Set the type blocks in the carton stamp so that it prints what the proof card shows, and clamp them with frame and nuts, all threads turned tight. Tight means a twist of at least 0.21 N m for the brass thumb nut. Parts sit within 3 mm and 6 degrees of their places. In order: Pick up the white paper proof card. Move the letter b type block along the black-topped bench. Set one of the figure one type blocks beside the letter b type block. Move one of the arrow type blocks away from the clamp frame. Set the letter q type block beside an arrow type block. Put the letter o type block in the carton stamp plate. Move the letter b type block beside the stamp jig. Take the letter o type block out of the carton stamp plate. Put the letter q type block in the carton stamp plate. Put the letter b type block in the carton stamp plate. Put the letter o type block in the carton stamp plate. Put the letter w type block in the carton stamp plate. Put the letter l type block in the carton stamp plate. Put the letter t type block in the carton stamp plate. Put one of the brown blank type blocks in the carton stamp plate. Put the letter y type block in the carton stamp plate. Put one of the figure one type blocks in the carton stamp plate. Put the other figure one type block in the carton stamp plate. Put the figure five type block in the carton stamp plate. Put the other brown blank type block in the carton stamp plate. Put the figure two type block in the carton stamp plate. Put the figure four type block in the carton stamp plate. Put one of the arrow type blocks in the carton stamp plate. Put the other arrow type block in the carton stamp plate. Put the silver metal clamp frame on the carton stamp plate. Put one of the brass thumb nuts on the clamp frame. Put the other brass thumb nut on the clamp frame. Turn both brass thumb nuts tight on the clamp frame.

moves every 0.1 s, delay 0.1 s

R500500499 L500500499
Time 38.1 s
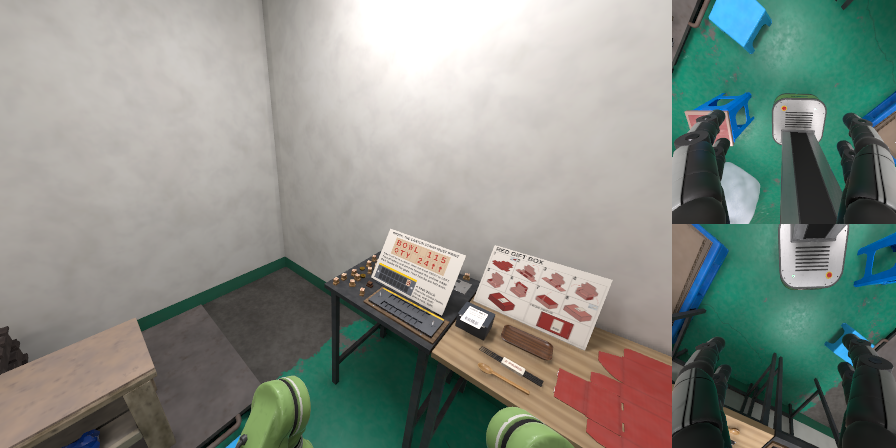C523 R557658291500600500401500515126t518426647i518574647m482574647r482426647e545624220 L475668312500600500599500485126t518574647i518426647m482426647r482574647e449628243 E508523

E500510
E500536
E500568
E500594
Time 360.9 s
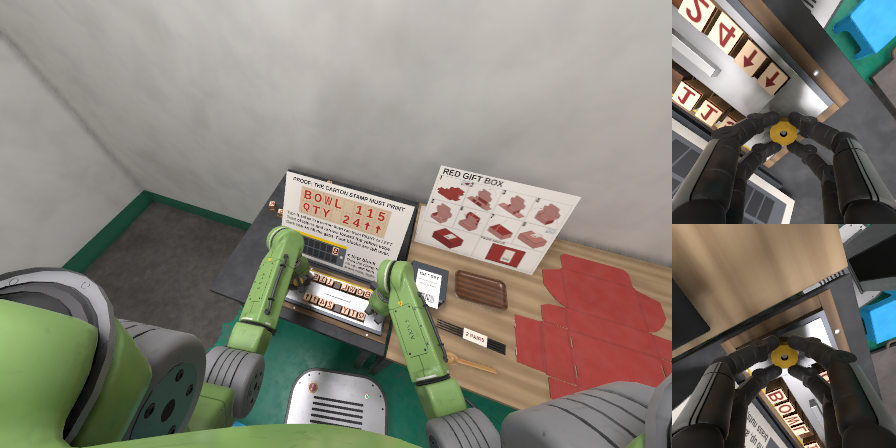C555 R531699307499600500415500447008t518488646i518512646m482512646r482490646e547631231 L466699331500600500401500485007t519512646i518488647m482490646r482512646e450629256 E508555

R500501499499557500500 L500500499500557500500
R500501499500557500500 L500501499500557500500
R500500499500557500500 L500500499500557500500
R500500499500557500500 L500500499501557500500
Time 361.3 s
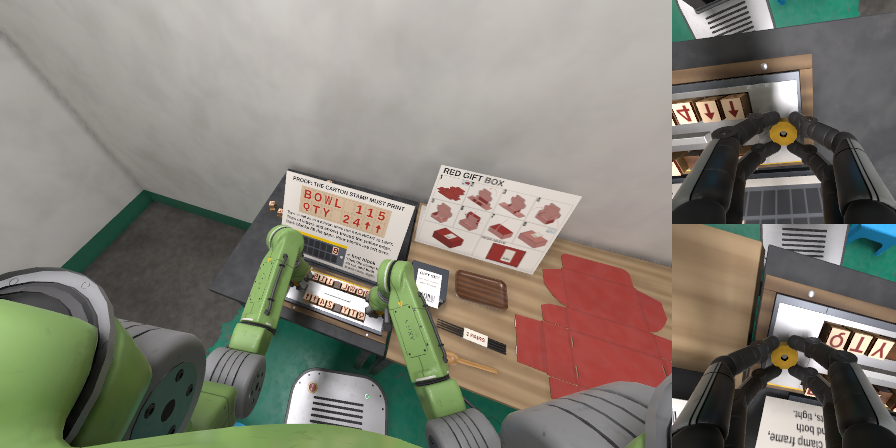C555 R531699307500600500405500530008t518488646i518512646m482512646r482489646e548634231 L466699331500600500424501565008t518512647i518488647m482489646r482512646e451631256 E508555

R500500499500557500500t500499500 L500500499501557500500
R500500499500557500500 L500500499500557500500
R500500500500557500500 L500500499500557500500
R500500500500557500500 L499500499500557500500
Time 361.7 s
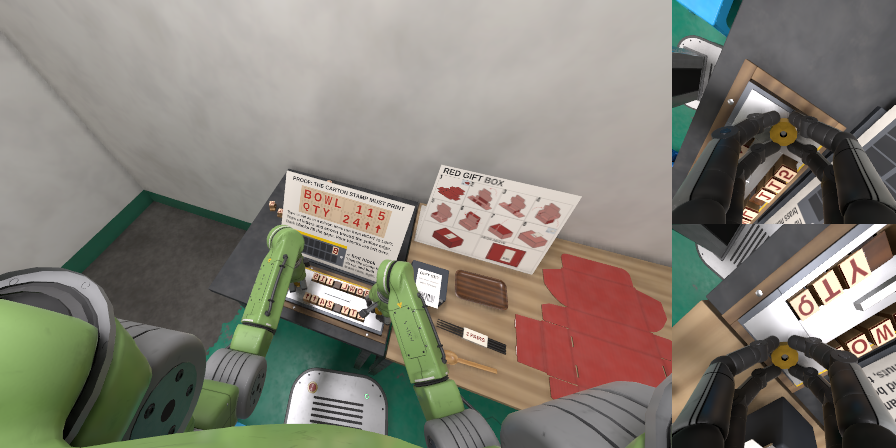C555 R531699306500600500461500592009t518487646i518512646m482512647r482489646e548636231 L466699331500600500501500600008t518512647i518488647m482489646r482512646e450633256 E508555

R501500499500557500500r500499500 L499500499501557500500
R501500499500544500500 L499500499501544500500
R501500499500521500500 L499500499500521500500
Rt500501500
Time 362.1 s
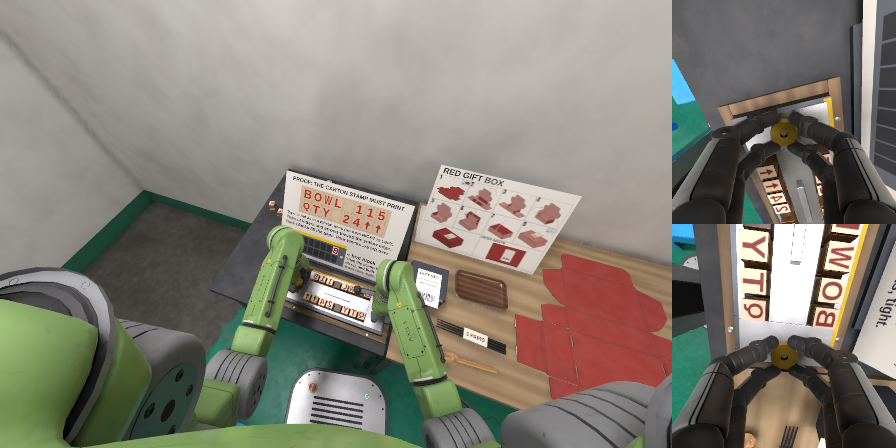C555 R531699306500600500528500596009t518487646i518512646m482512646r482488646e547638231 L466699331500600500564500577008t518512647i518488647m482489646r482512646e450634256 E508555

Rr500501500
R501500499500500500500i500499500
Ri500500501
hold
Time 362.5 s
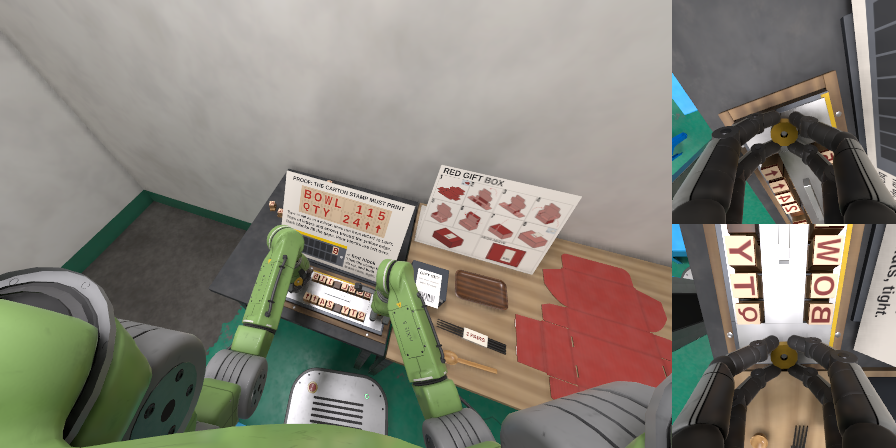C555 R531699307500600500533500594009t518487647i518512646m482512646r482488646e547638231 L466699331500600500568500574008t518513647i518488647m482489646r482512646e450634256 E508555

Ri500501500r500499500 Li500499500m500498501r500501501
Rt500498500i500504500m500503500r500497500 L500500500t500503500i500497500m500495501r500503501
Rt500495500i500506500m500506500r500494500 Lt500506500i500494500m500493501r500506501
Rt500494500i500507500m500507500r500493500 Lt500506500i500493500m500492501r500506500
Rt500494500i500506500 Lm500494501r500505500
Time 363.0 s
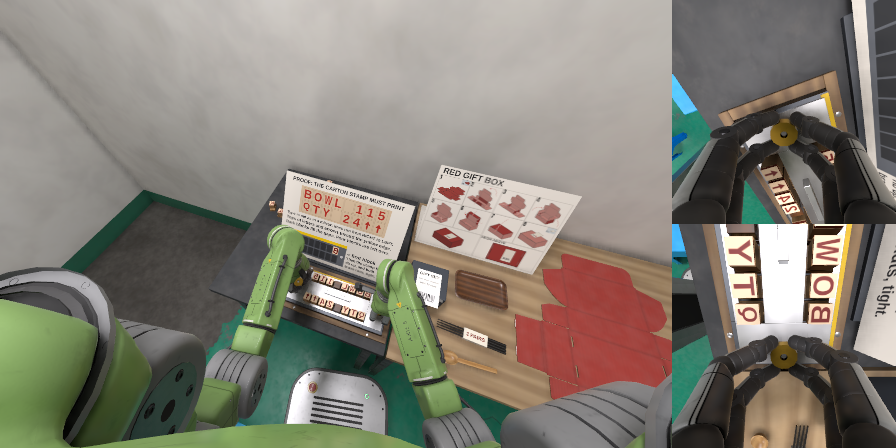C555 R532699307500600500533500594015t518484647i518515646m482515646r482485646e548638231 L466700331500600500567500574015t518516647i518485647m482485646r482516647e451634256 E508555

Rt500497500i500504500 L500499499m500497500
Rt500499500i500501500 Li500499500r500501500
hold
R499499499500487500500t500501500e500495500 L500499499500487500500e500501500
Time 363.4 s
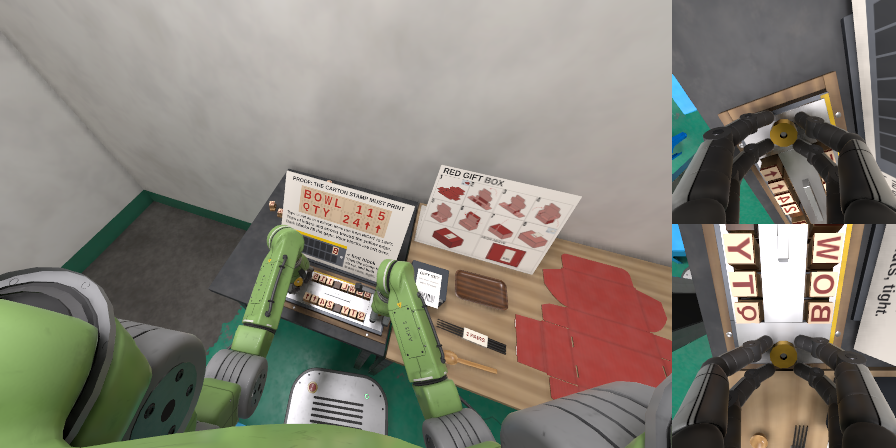C555 R532699306500600500533500594023t518480647i518519646m482519646r482481646e547638231 L466699331500600500567500574022t518519647i518481647m482481647r482519647e450634256 E508555

R499499499500464500500 L500498499500465500500
R500499499500448500500 L500499499500449500500
R501499499500444500500 L500499499500444500500
R500499499500444500500 L500499499500443501500
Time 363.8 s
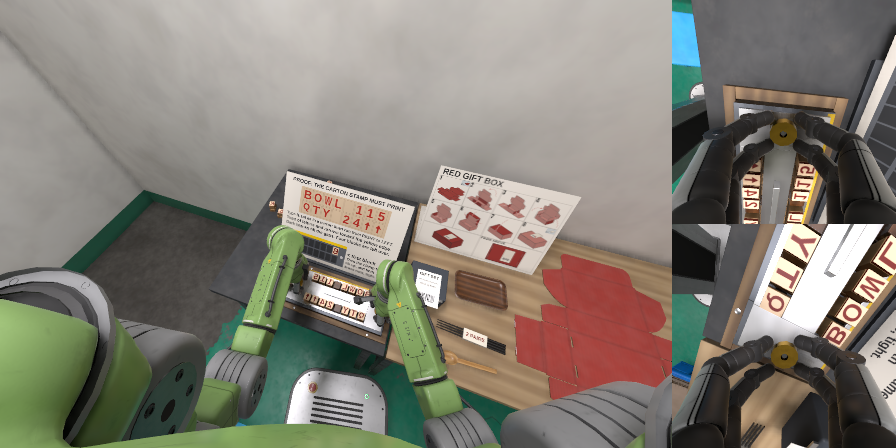C555 R532700306500600500466500594022t518481647i518519646m482519646r482481646e547636231 L466700331500600500506500600022t518519647i518481647m482481647r482519647e450634256 E508555

R500499499500443500500 L500500499500443501500
R500499499500443501500 L500499499500443500500
R500500499500443501500 L500499499500443500500
R500499499501443500500 L500500499500443500500
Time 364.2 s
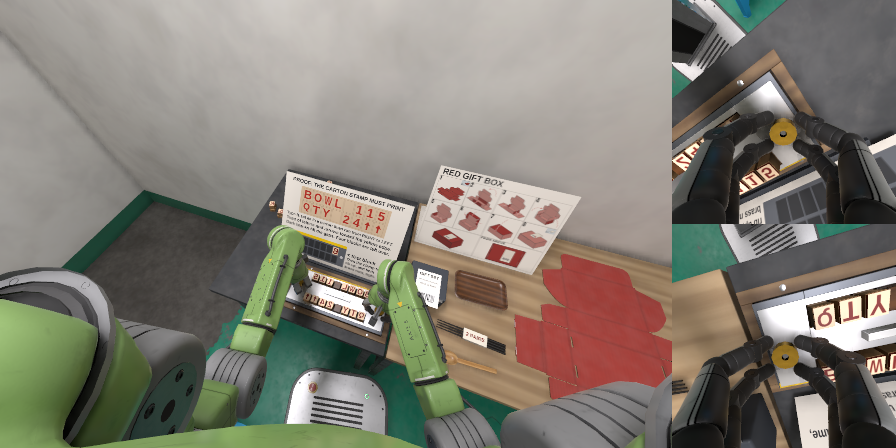C555 R532700307499600500406499535022t518481647i518519646m482519646r482481646e547635231 L466700331500600500428500569022t518519647i518481647m482481647r482519647e450631256 E508555

R500500499501443500500 L500500499500443500500
R500500499500443500500 L500499499500443500500
R500499499500443499500 L500499499500443500500
R500499499501443500500 L500499499500443500500
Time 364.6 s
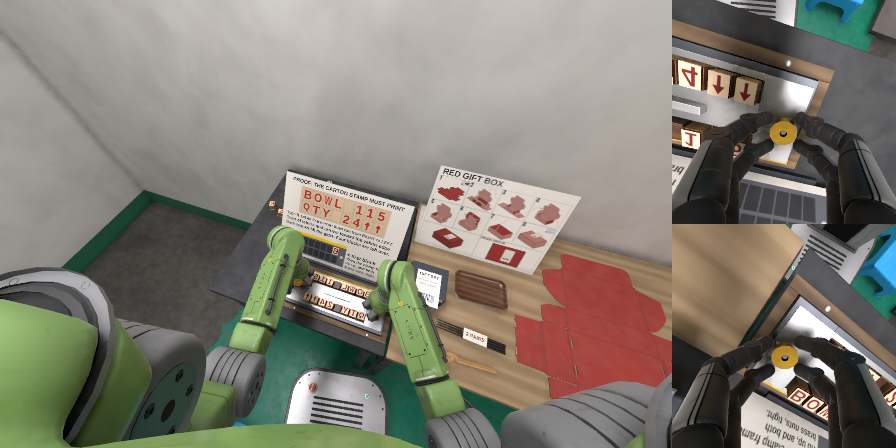C555 R532700306500600500413500451022t518481647i518519646m482519646r482481646e547633231 L466700331500600500401500489022t518519647i518481647m482481647r482519647e451629256 E508555

R500499499501443500500 L500500499500443500500
R500500499500443500500 L500499499500443500500
R500500499500443500500 L500499499500443500500
R500500499500444500500 L500500499500444500500
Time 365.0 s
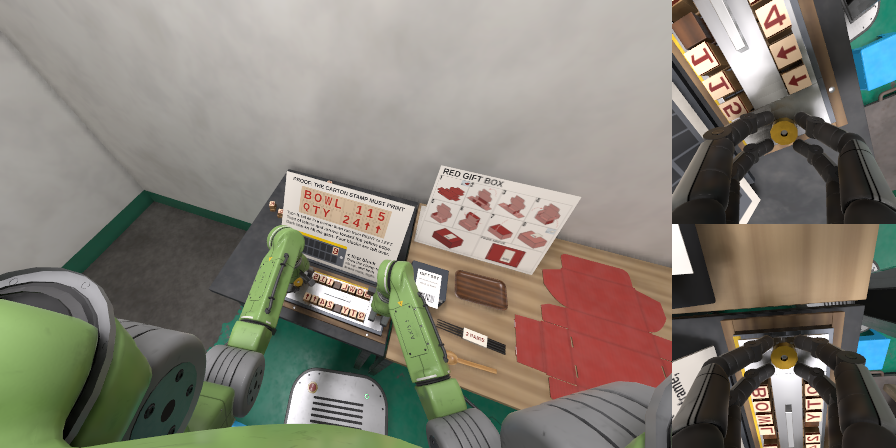C555 R532700306500600500481500402022t518481647i518519646m482519646r482481646e547631231 L466700331500600500444500417022t518519647i518481647m482481647r482519647e451626257 E508555

R500499499501443500500 L500500499500443500500
R500499499501443500500 L500499499500443500500
R500500499500443500500 L500499499500443500500
R500499499500443500500 L500499499500443501500
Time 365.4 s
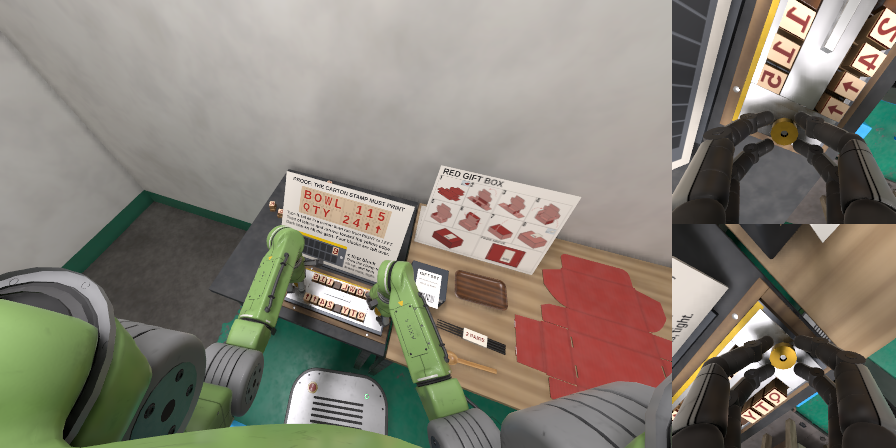C555 R532700306500600500563500422022t518481647i518519646m482519646r482481646e547629232 L466700331500600500527500404022t518519647i518481647m482481647r482519647e451624257 E508555

R500499499501443500500 L499499499500443501500
R500500499501443500500 L500500499501443500500
R500499499500443500500 L500500499501443500500
R500500499500443500500 L500499499500443500500
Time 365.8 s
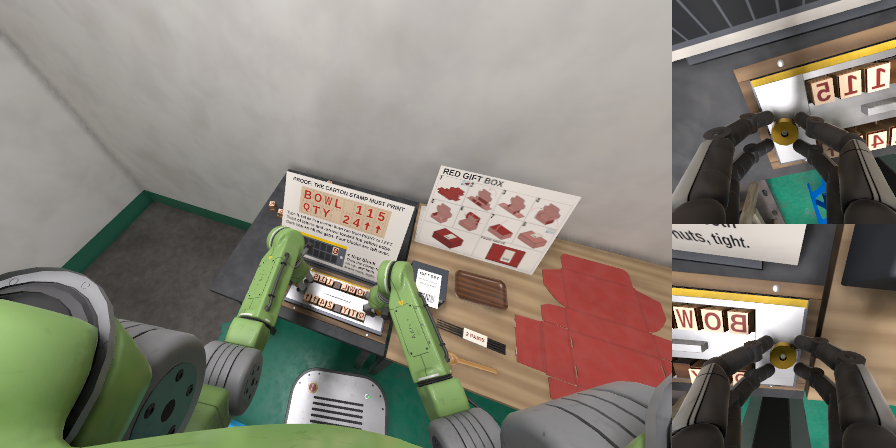C555 R532700306500600500600500498022t518481647i518519646m482519646r482481646e547627232 L466700331500600500591500458022t518519647i518481647m482481647r482519647e451621257 E508555

R500500499500443500500 L500500499500444500500
R500500499500456500500 L500500499500456500500
R500500499500479500500 L500500499500479500500
hold
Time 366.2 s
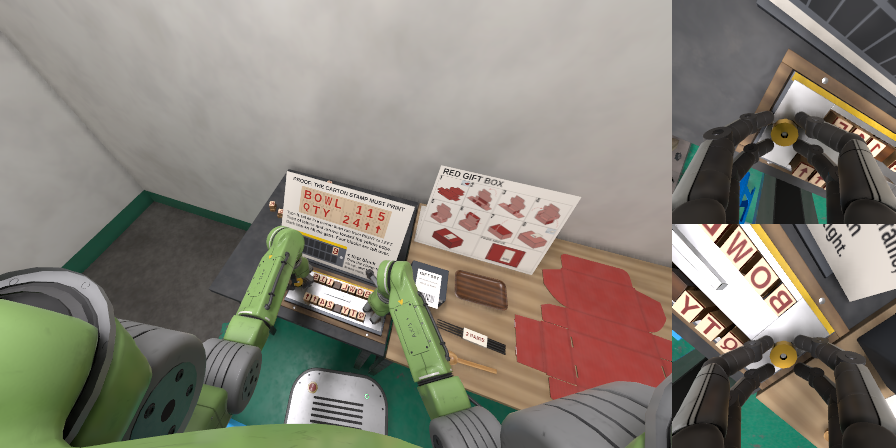C555 R532700306500600500583500556022t518481647i518519646m482519646r482481646e547626232 L466700331500600500598500518022t518519647i518481647m482481647r482519647e451619258 E508555

hold
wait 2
Rt500505500i500496500m500495500r500504500 Lt500495500i500505500m500505500r500495500
hold
Rt500505500 Lt500495500i500505500m500505500r500495500
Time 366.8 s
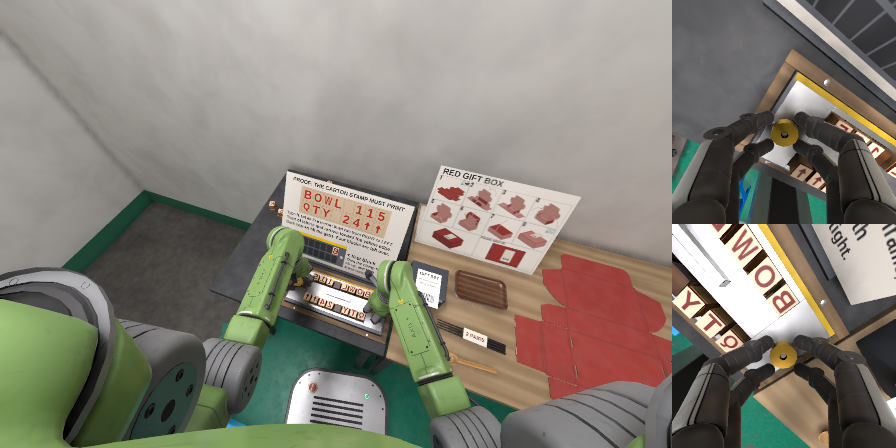C555 R532700306500600500583500556021t518482647i518519646m482518646r482481646e547626232 L466700331500600500598500518020t518518647i518482647m482481647r482518647e451619258 E508555

Rt500501500i500499500m500499500 Lt500497499i500504499m500504499r500495499
Rt500505498i500494498m500494498r500506498 Lt500493497i500510496m500510496r500489495
Rt500511495i500486494m500486494r500514494 Lt500499500i500501500m500501500r500498499
R500500499500513500500t500512495i500485494m500484493r500515494 L500499499500513500500t500501501
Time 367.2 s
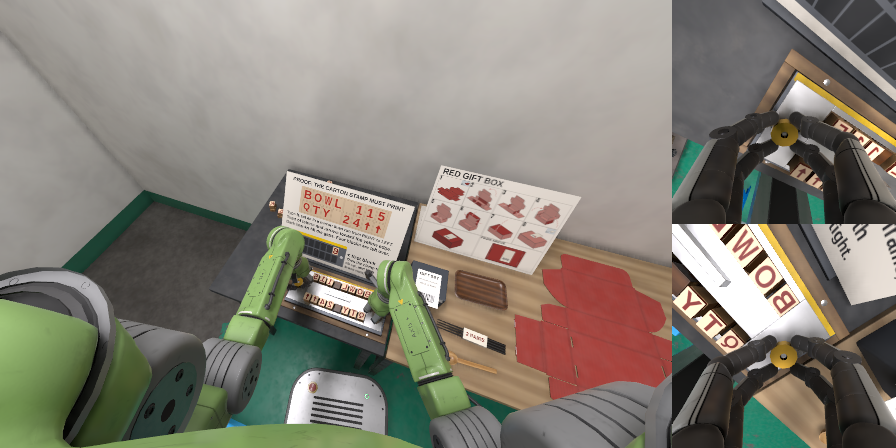C555 R532700306500600500583500556012t519485647i518514645m482512646r482487645e547626232 L466700331500600500598500518006t518511646i518489645m482489645r482513646e451619258 E508555

R500500499500536500500t500507497i500494497m500494497r500505498 L500499500500536500500t500499500i500501500m500501500r500497499
R500499499501552500500t499507498i500493498m500494498r500505499 L500500499500551500500t500495498i500508497m500507498r500490497
R500499499501557500500i500492498r500506498 L500500499501556500500m500507498r500491497
R500499499500557500500i500492497m500493497 L500499499501557500500t500497499i500504499m500504499r500494499
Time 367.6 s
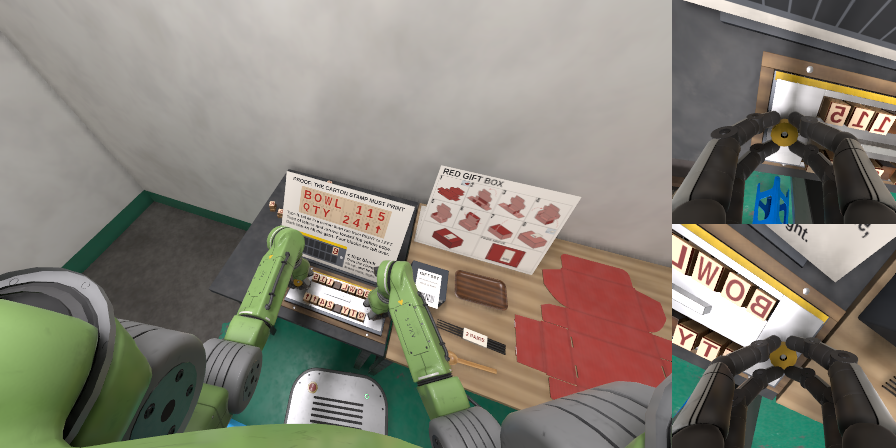C555 R531700306500600500600500502004t519490645i518510644m482507644r482492644e547628231 L466700331500600500593500462005t519511646i518490645m482489646r482511646e451621257 E508555

R500500499500557500500i500491497r500507498 L500499499500557500500t500499500i500502500m500502500r500497500
R500500500500557500500t500505498i500494498m500495499r500504499 L500499500500557500500i500501500m500501500r500499500
R501499500500557500500t500503499i500497499m500498500r500502500 L500499500500557500500t499500500i500501500
R501500499500557500500t500502499i500499499m500500501r500500501 L500500499500557500500t499500500i500499500m500500499r500500499
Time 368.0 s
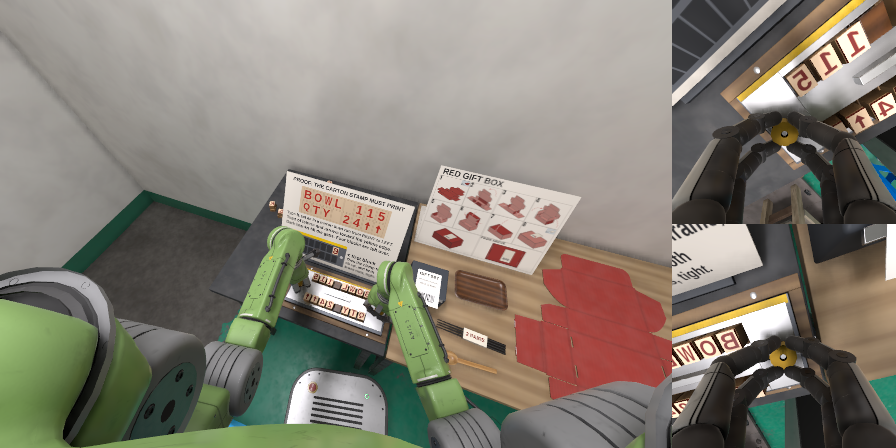C555 R531700306500600500566500425004t519490646i518510645m482508644r482492644e548631231 L466700331500600500531500405005t519511646i518490646m482490646r482511646e451623257 E508555

R501500500500557500500t499501499i500499500m500501500r500499500 L500500499500558500500t499501500m500499500
R501500500500557500500t499500500i500500501m500502501r500498501 L500500499500558500500
R501500499500558500500i500501501 L500499499500557500500
R501500499500557500500m500502501r500497501 L500499499500557500500i500499500
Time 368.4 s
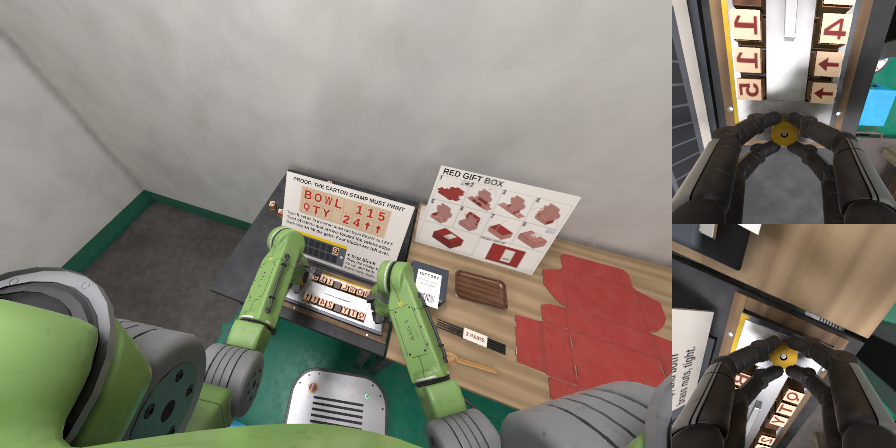C555 R531700307499600500497500400006t519489646i518511645m482509645r482491645e548632231 L466700331500600500457500410006t519511646i518489646m482489646r482512646e451625257 E508555

R501501499499557500500t499500500i500501500 L500500499500557500500
R501501499499557500500t500499500i500501500r500497501 L500500500500557500500
R501501499500557500500 L500499500500557500500r500501500
R501501498500557500500e500502499 L500499500500557500500e500509499
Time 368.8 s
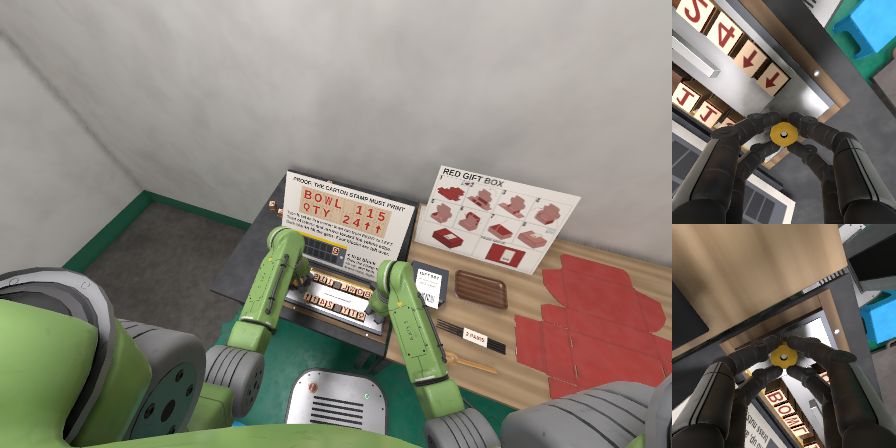C555 R531700307500600500415500447007t518488646i518511646m482510646r482490645e548635231 L466700331500600500401500485007t519511646i518488646m482488646r482511646e451627256 E508555

R501500498499557500500i500501501m500501501 L500500500500557500500
R501500499499557500500r500498501 L500499500500557500500
R500501499500557500500 L500499499501557500500r500499500
R500501499500557500500 L500500499501557500500i500501500m500501500
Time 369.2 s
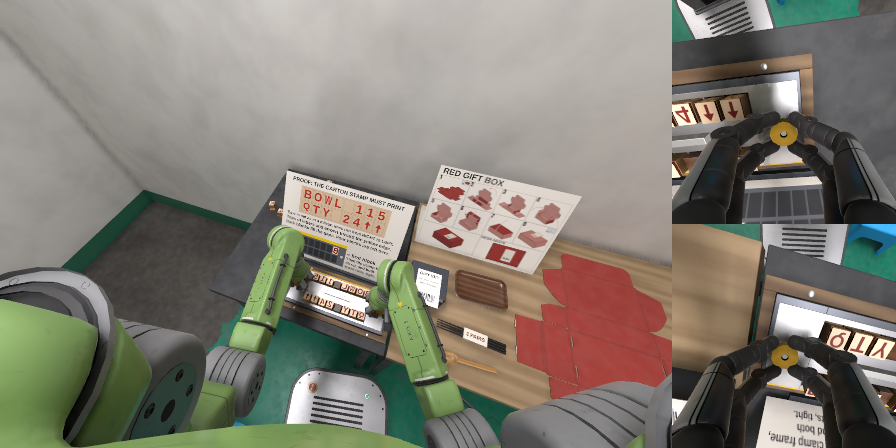C555 R532699307500600500405500530008t519488646i518512646m482512646r482489646e548636231 L466700331500600500425500566007t519512646i518488646m482488646r482512646e451630256 E508555

R500500499500557500500i500501500 L500500500500557500500
R500500499500557500500 L500500500500557500500
R500501499500557500500 L500500499500557500500
R500501500500557500500 L500500499500557500500
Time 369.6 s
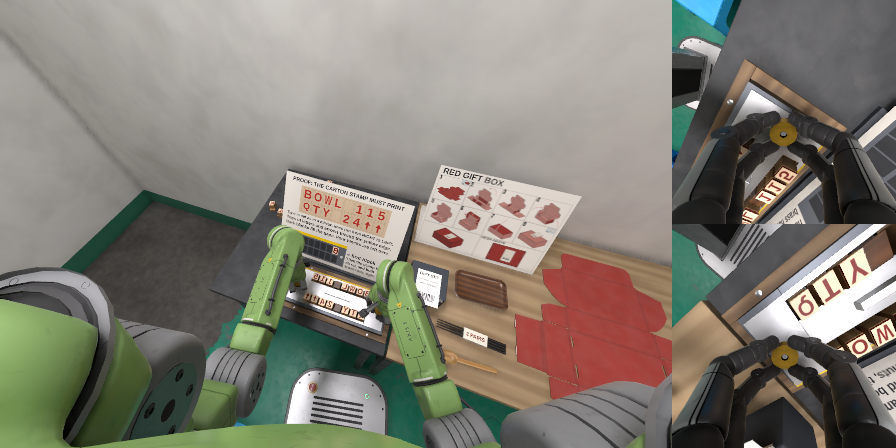C555 R532699306500600500452500587008t519488646i518512646m482512647r482488646e548637231 L466700332500600500491500600008t518512646i518488646m482488646r482512646e451632256 E508555

R501500500500557500500 L500500499501557500500
R501500499500544500500 L500500499501544500500
R501500499500522500500 L500500500500521500500
L500499500m500499500
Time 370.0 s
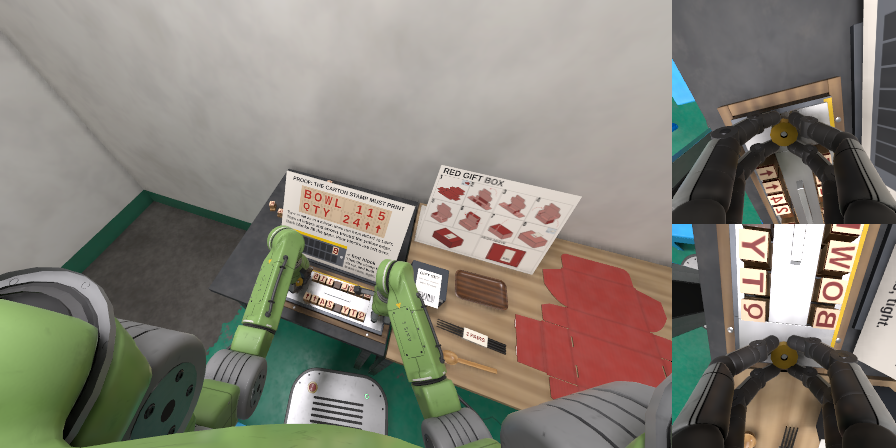C555 R531700306500600500531500595008t519488646i518512646m482512647r482487646e548639231 L466700331500600500567500575007t518512646i518488646m482488646r482512646e451633256 E508555

Li500499500
hold
Ri500502501m500501500r500499500 Lt500501500r500501500
Rt500497500i500504501m500504500r500497500 Lt500503500i500497500m500497500r500503500
Rt500494500i500506501m500507500r500495500 Lt500506500i500494500m500495500r500506500
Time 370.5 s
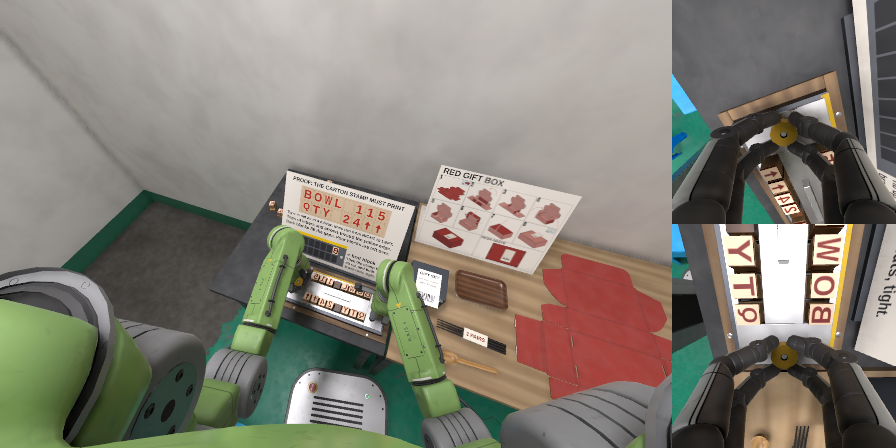C555 R531700306500600500533500594009t519487646i518512646m482512647r482487646e548639231 L466700331500600500567500574008t518512646i518488646m482487646r482512646e451633256 E508555

Ri500507500m500507500r500494500 Lt500506501i500494501m500494501r500506501
Ri500506500 Lm500494501r500505501
Ri500504500 Lt500502500m500496500
R500499499500487500500i500502500r500499500 L500499499500488500500m500498500
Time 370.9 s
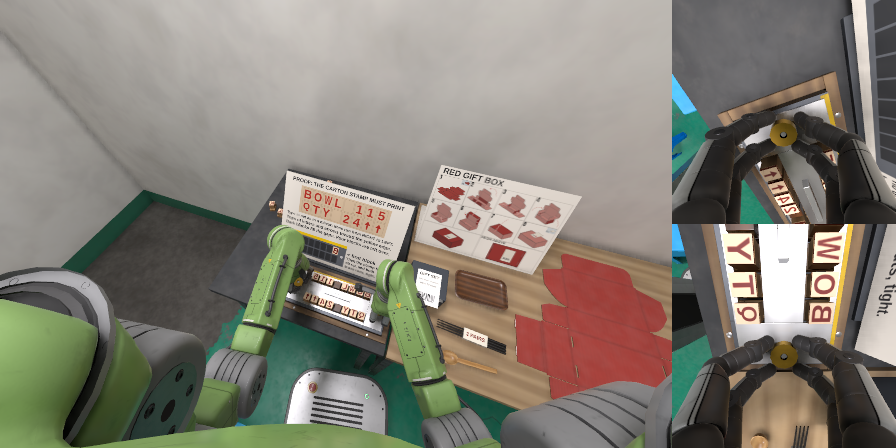C555 R532700306500600500533500594021t519482646i518518646m482519647r482481646e547639231 L466700331500600500567500574020t518518647i518482647m482482647r482518647e450633256 E508555

R500499499501464500500e500495499 L500499498500465500500i500499500
R499498499501448500500i500499500 L500499498500448500500m500501500e500499499
R499499499500443500500 L500500498500443500500
R500500499500443500500 L500500499500443500500
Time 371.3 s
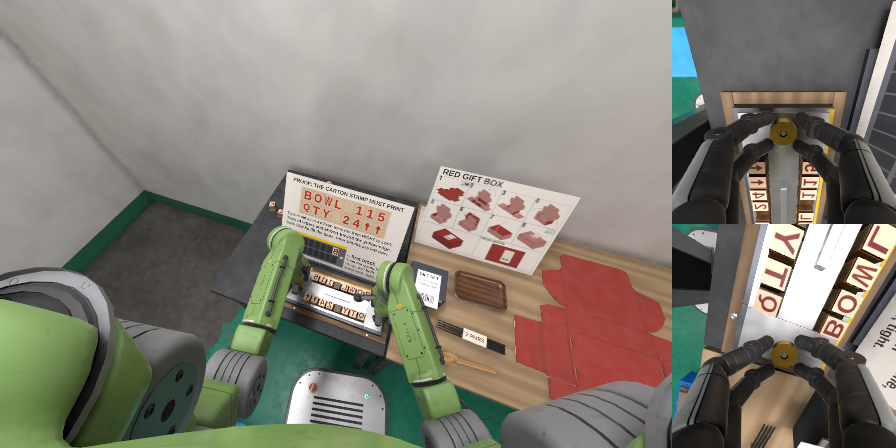C555 R532700306500600500476500597022t519482646i518519646m482519647r482481647e548639231 L466701331500600500517500599022t518519646i518481647m482481647r482519647e450634256 E508555

R500499500500443500500 L500499500500443500500
R500499499500443500500e500493501 L500500499500443500500e500498500
R500499499500443500500 L500499499500443500500
R500500499500443500500 L500499499500443500500
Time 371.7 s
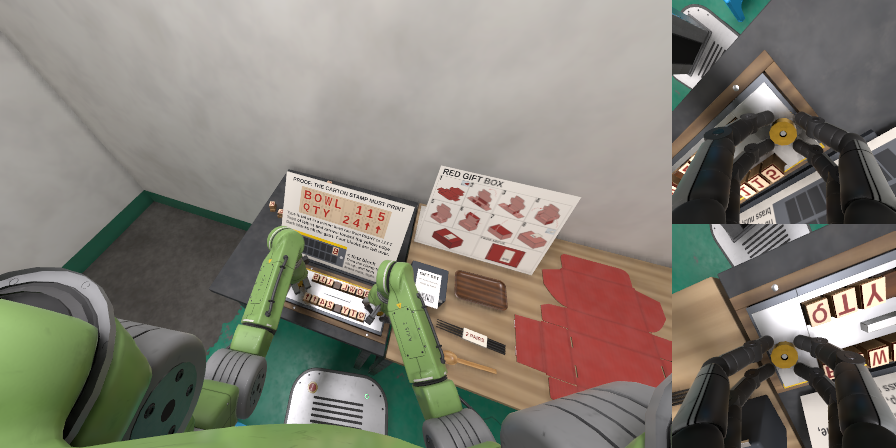C555 R532701306500600500411500545021t519482646i518519646m482519647r482481647e547637231 L466701331500600500436500577022t518519646i518481647m482481647r482519647e450633256 E508555

R500500499500443500500 L500500498499443500500
R500499499501443500500 L500499499500443500500
R500499499501443500500 L500499499500443500500
R500500499500444500500 L500499499500444500500
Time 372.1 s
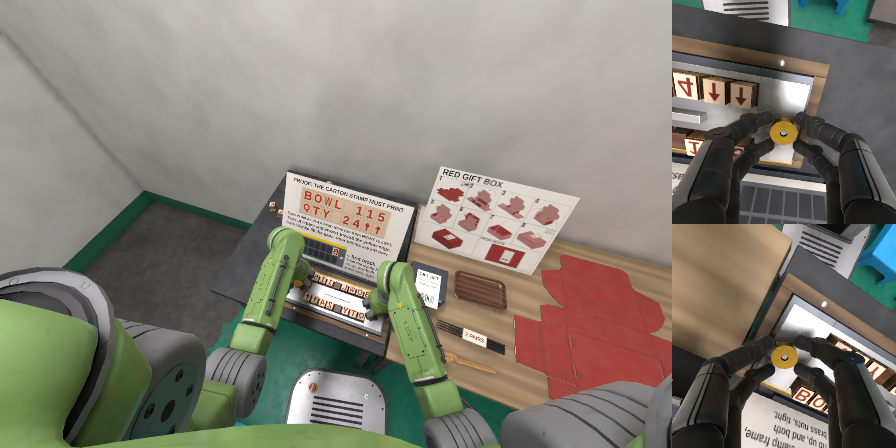C555 R531701306500600500408500461021t519482646i518519646m482519647r482481647e548636231 L466701331500600500400500500022t518519646i518481647m482481647r482519647e451630256 E508555

R500500499500443499500 L500499499500443500500
R500499499501443500500 L500500499500443500500
R500499499500443500500 L500500499500443500500
R500499499500443500500 L500499499500443500500
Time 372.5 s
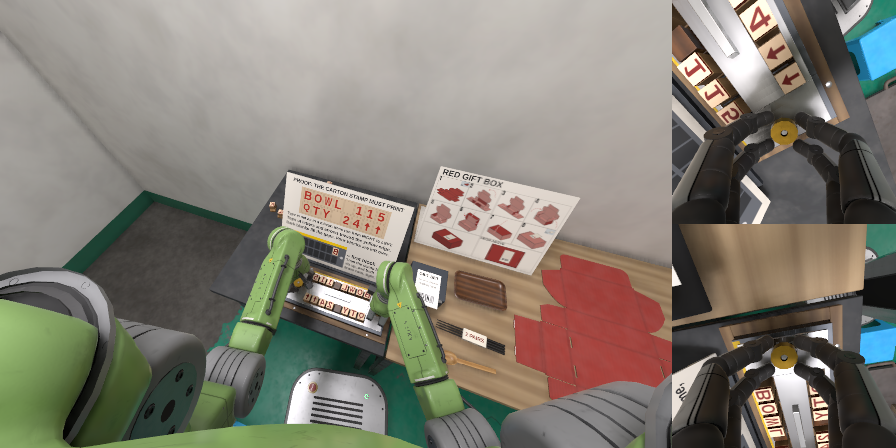C555 R532701306500600500470500404021t519482646i518519646m482519647r482481647e547634231 L466701331500600500435500424022t518519646i518481647m482481647r482519647e451628256 E508555

R500500499500443500500 L500499499500443500500
R500499499501443500500 L500500499500443500500
R500500499501443500500 L500500499500443500500
R500500499500444500500 L500499499501444500500
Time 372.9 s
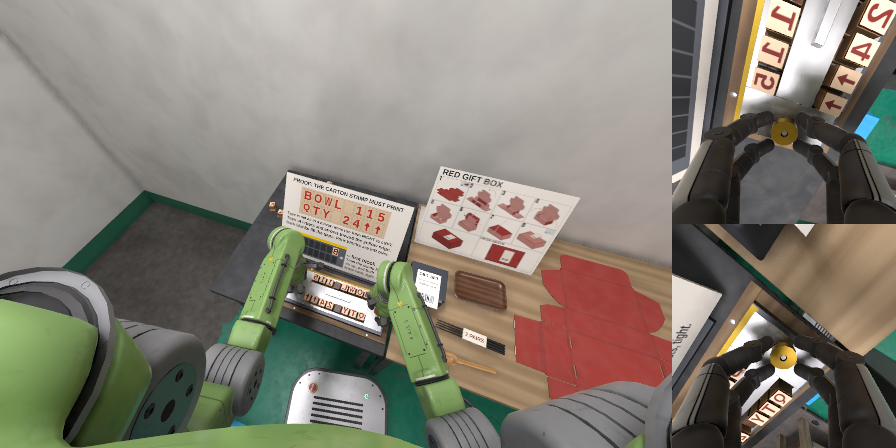C555 R531701306500600500554500416021t519482646i518519646m482519647r482481647e547632231 L466701331500600500516500401022t518519646i518481647m482481647r482519647e451625257 E508555

R500499499500443500500 L500499499501443500500
R500499499501443500500 L500499499500443500500
R500500499501443500500 L500499499500443500500
R500500499500443500500 L500500499500443500500
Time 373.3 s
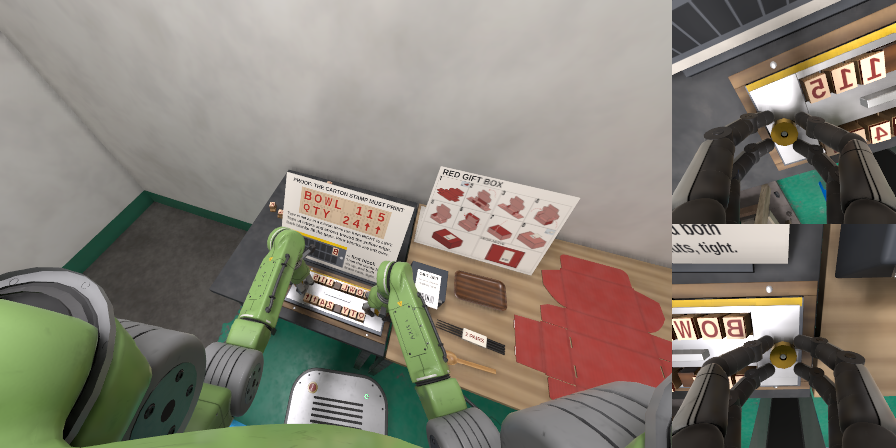C555 R532701306500600500599500486021t519482646i518519646m482519647r482481647e547630231 L466701331500600500586500448022t518519646i518481647m482481647r482519647e451622257 E508555

R500500499500443500500 L500500499500444500500
R500500500500457500500 L500500499500457500500
R500500499500480500500 L500500499500479500500
hold
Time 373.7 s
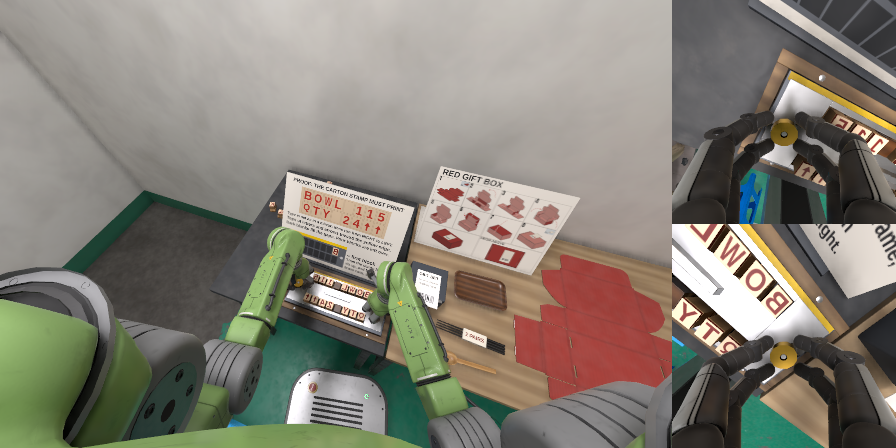C555 R531701307500600500584500554021t519482646i518519646m482519647r482481647e547629232 L466701331500600500599500517022t518519646i518481647m482481647r482519647e451621258 E508555

hold
R501500499500500500500
hold
R500499499
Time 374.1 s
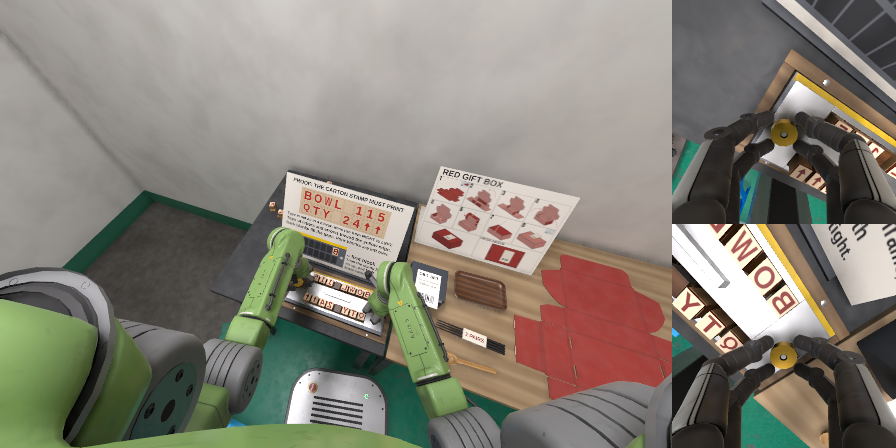C555 R532701307500600500583500556021t519482646i518519646m482519647r482481647e547629232 L466701331500600500598500518022t518519646i518481647m482481647r482519647e451621258 E508555

hold
hold
Rt500504500i500496500m500495500r500505500 Lt500496500i500506500m500505500r500495500
hold
Rt500504500i500496500m500495500 Lt500496500m500505500r500495500
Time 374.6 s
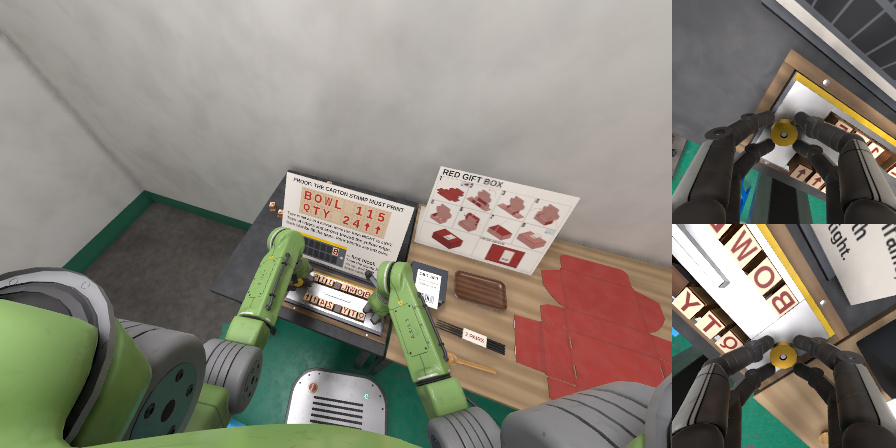C555 R532701306500600500583500556016t519484646i518516646m482516647r482484647e547629232 L466701331500600500598500518016t518516646i518484647m482484647r482516647e451621258 E508555

Rt500501499i500498499m500497499r500503499 Li500504499m500504499r500496499
Rt500507497i500489496m500489495r500511495 Lt500493497i500512495m500512495r500488495
Rt500514494i500480491m500480490r500520490 Lt500488495i500519491m500519491r500481491
Rt500512495i500484493m500484493r500516493 Lt500488495i500518492r500481492
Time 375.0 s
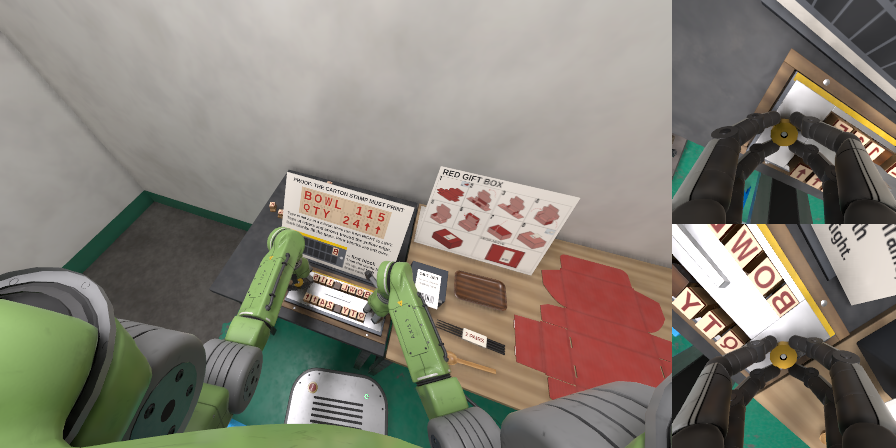C555 R532701306500600500583500556007t519488645i518510644m482508643r482491644e547629232 L466701331500600500598500518004t518511645i518491645m482491644r482510645e451621258 E508555

Rt499511495i500485493m500487494r500514494 Lt500497499i500506497m500505498r500493497
R500499499500513500500t499508497i500487495m500490496r500512496 L500498500500513500500t500499500i500504499m500503499r500495499
R500499499500536500500t499507498i500489496m500492497r500510496 L500498500501536500500
R500499499500552500500t499506498i500491496m500493497r500508497 L500499500501551500500t499500500i500503499m500502500r500496499
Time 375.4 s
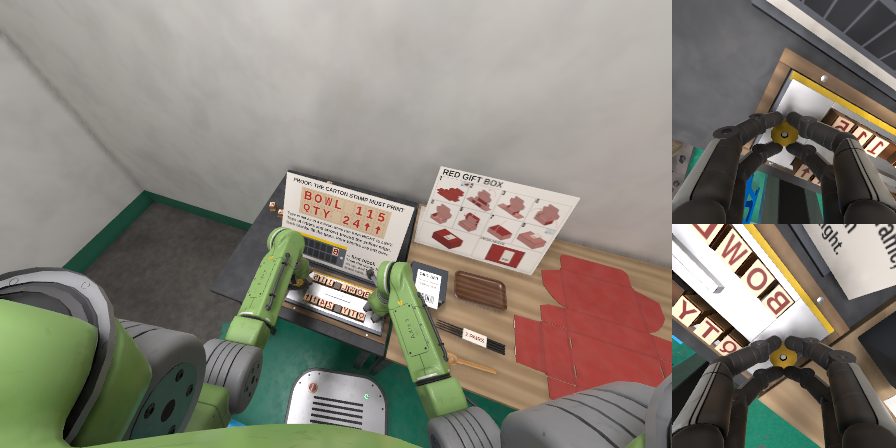C555 R532701306500600500591500542002t519490644i518509644m482507643r482493644e547629232 L466701331500600500600500502003t519510645i518491645m482491645r482510645e451621258 E508555

R500500499501556500500i500491497m500493498 L501499500500556500500i500502499r500496499
R500500499500557500500t499505498i500492497r500507497 L501499499500557500500m500501500r500497499
R500500499500557500500i500493498m500495499r500506498 L500500499500557500500i500501499r500498499
R500500499500557500500t500503499i500495498m500496499r500504499 L500500499500557500500t500501501i500501500m500499500r500499500
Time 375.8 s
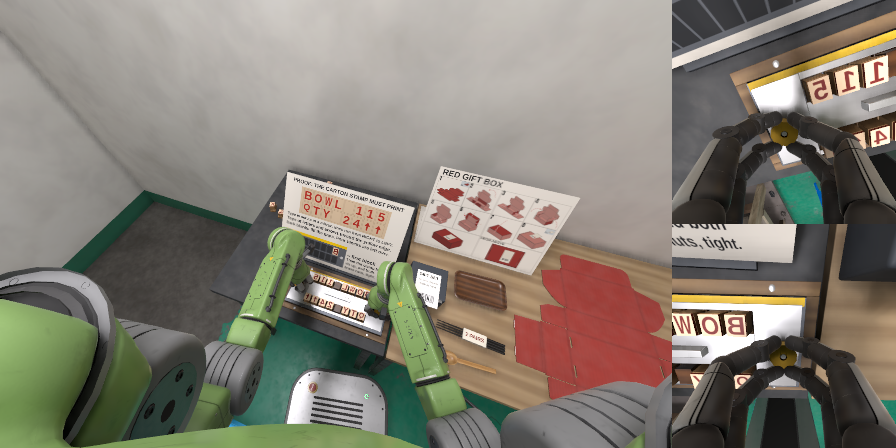C555 R532701306500600500586500450003t519490645i518509645m482507644r482492644e548632231 L466701331500600500560500420004t518510645i518490645m482491645r482511646e451623257 E508555

R501500499500557500500t500502500i500497499m500498500r500502500 L500499499500557500500i500499500r500499500
R501500499500557500500t499501500i500498499m500500501r500501500 L500499499500557500500
R501501500500557500500t499501500i500499500m500501501r500500501 L500500499500557500500r500499500
R501501500500557500500t499500500i500501500m500502501r500499500e500504500 L500500499500557500500t500501501m500499501e500509499
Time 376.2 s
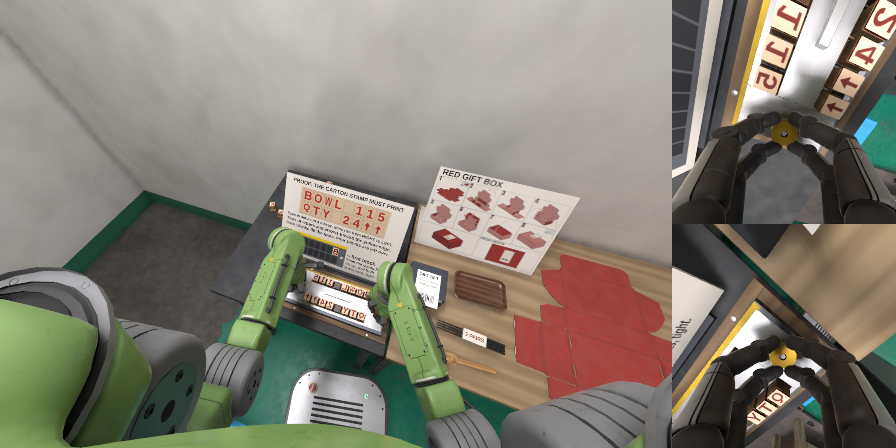C555 R531701306500600500528500404005t519489646i518509645m482508645r482491645e548634231 L466701331500600500488500401006t519511646i518489646m482490645r482511646e451625257 E508555

R501501499500557500500m500502500e500498501 L500500499500557500500m500498501r500501500
R501501499499557500500i500501500m500502500r500498500 L500500500500557500500
R501501499499557500500t500499500m500502501r500497501 L500500500500557500500
R501501499500557500500m500503501 L500500499500557500500i500500501
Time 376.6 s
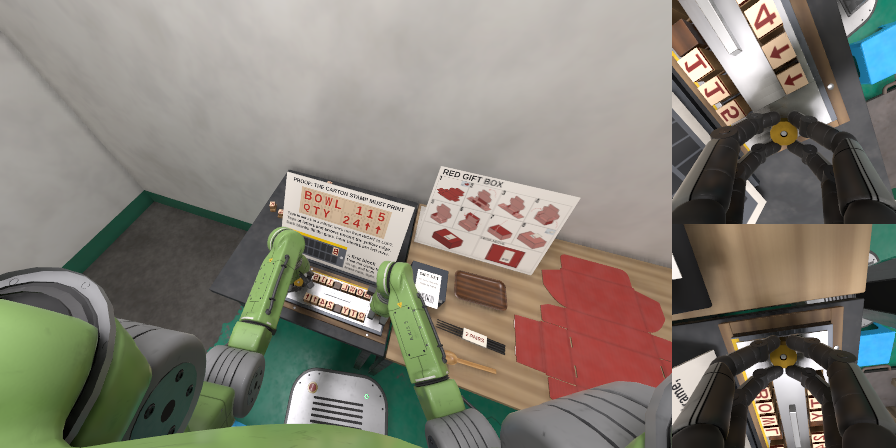C555 R531701307500600500437500423006t519489646i518511645m482509645r482491645e548634231 L466701331500600500411500454007t519511646i518488646m482489646r482512646e451628256 E508555

R501501498500557500500 L500500499500557500500t499501500
R501501498499557500500i500501501 L500500499500557500500
R501501498499557500500i500500501m500500501 L500500499500557500500
R501501498500557500500t500501500i500499500m500499500r500500501 L500500499500557500500i500500499
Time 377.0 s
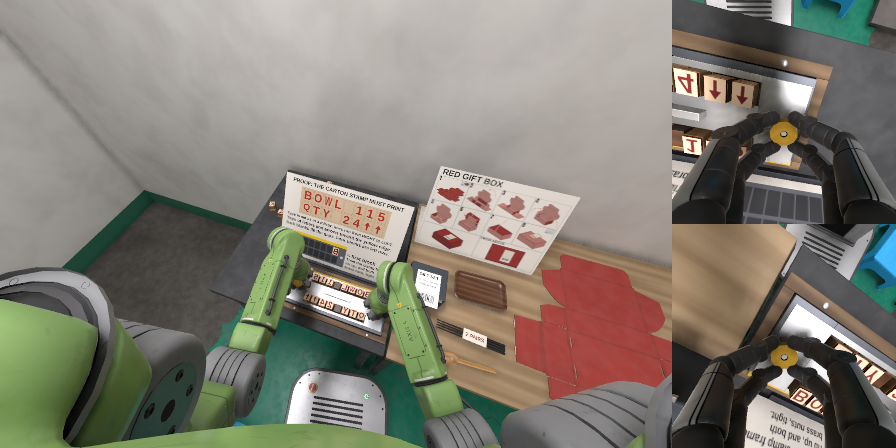C555 R532701307500600500400500498007t519488646i518511646m482511646r482490645e548636231 L466701331500600500408500538008t519512646i518488647m482489646r482512646e451630256 E508555

R500501498500557500500r500501500 L500500499500557500500
R500501499500557500500r500501500 L500500499501557500500
R500501499500557500500r500499500 L500500499501557500500
R500500499500557500500i500501500m500501500 L500499499500557500500
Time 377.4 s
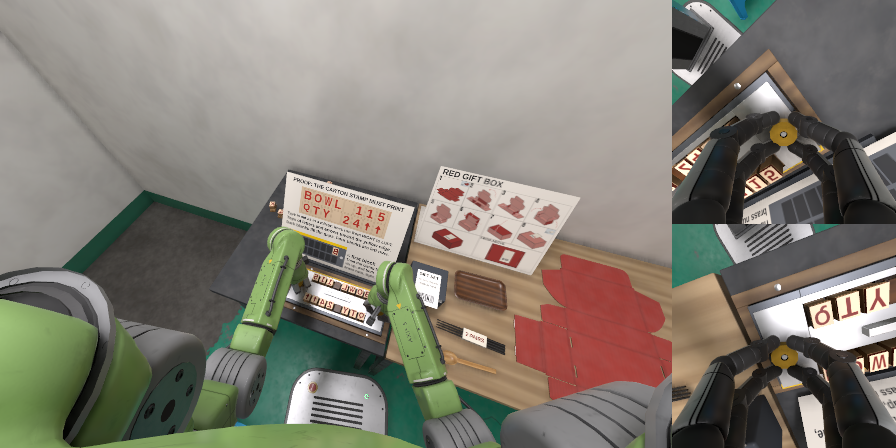C555 R531701307500600501434500575006t519489646i518511646m482511646r482490646e548638231 L466701331500600500469500595008t519512646i518487646m482489646r482512646e450632256 E508555

R501501499500557501500t499500500 L500500499500557500500
R501501499500557501500 L500500500500557500500
R500500499500557500500t500499500e500503500 L500499499500557500500e500508500
R501500499500544500500r500499500 L500499499501544500500
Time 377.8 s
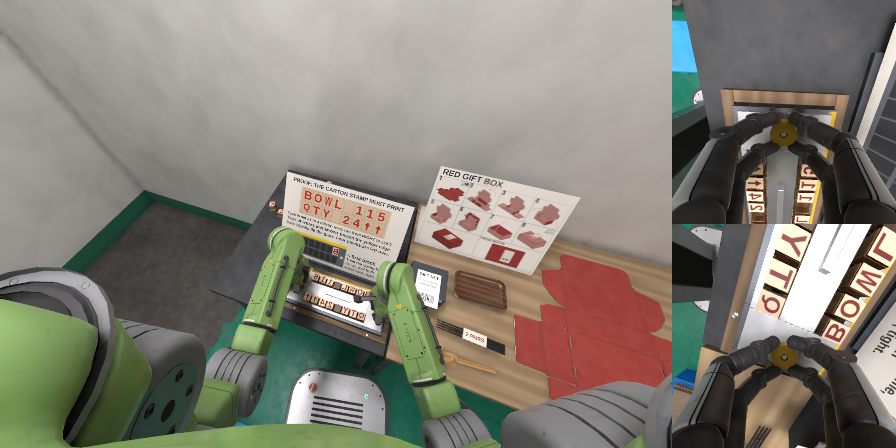C555 R531701306500600500504500600007t518488646i518511646m482512646r482489646e548639231 L466701331500600500543500590009t518512646i518487646m482489646r482512646e451633256 E508555

R501500499500521500500 L500500500501521500500
Rt500501500i500499500m500499500r500501500
Rt500503499i500497499m500497499r500503499
Ri500496499m500496499r500504499
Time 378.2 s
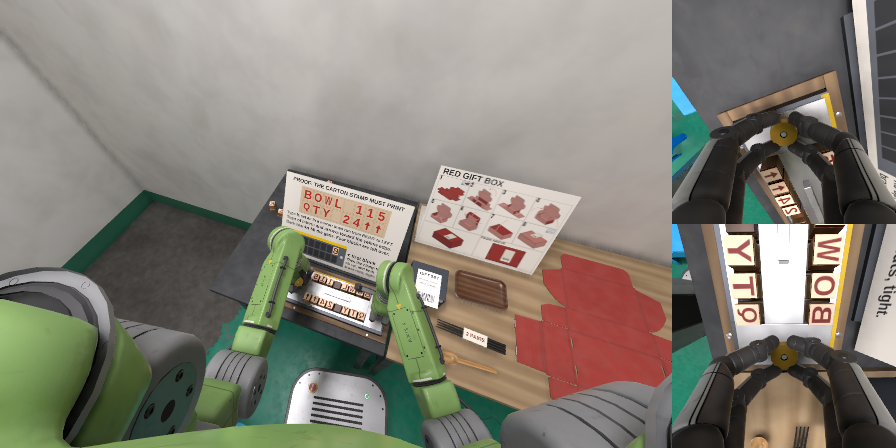C555 R531700307500600500533500594006t519489646i518511645m482511646r482490646e548639231 L466701331500600500568500574009t518512646i518487646m482489646r482512646e451635256 E508555

Rt500501499i500498499m500498499r500502499 L500499499t500502500i500499500m500498500r500501500
R501498499t500494500i500505500m500505500r500495500 L500497499t500507501i500494501m500493501r500506501
R501495499t500487501i500513501m500513501r500487501 L500494500t500512501i500488501m500487501r500512501
R501491499t500486501i500515501m500515501r500485501 L500491499t500512500i500487500m500486500r500513500
R501491499500487499500i500514501m500512501r500487501 L501492498499487499500i500491500m500489500
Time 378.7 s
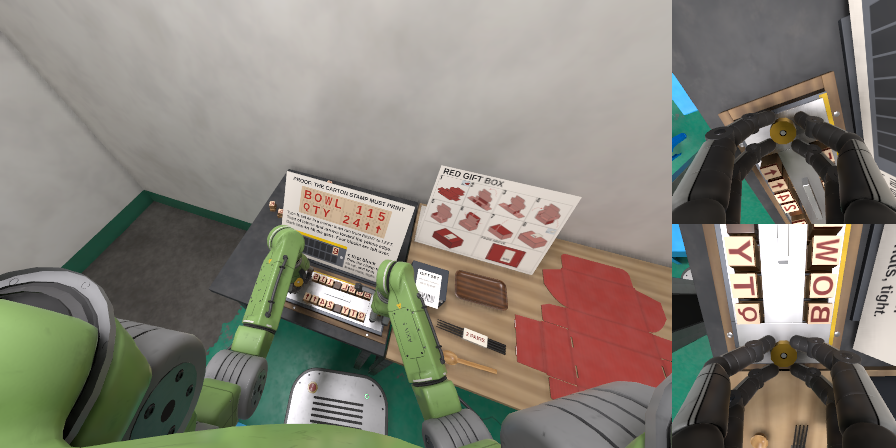C555 R532699306500600500533500594021t519481646i518517646m482517646r482483646e548639231 L466699331500600500567500574024t518521647i518480647m482481647r482519647e451634255 E508555

R503494499500464498500i500507500r500493500 L503494498498464498500m500495500
R503497500500448496500 L504496499498448497500
R503498502500444495500 L504498501499442496500
R502498504501444496500 L504499502500442496500
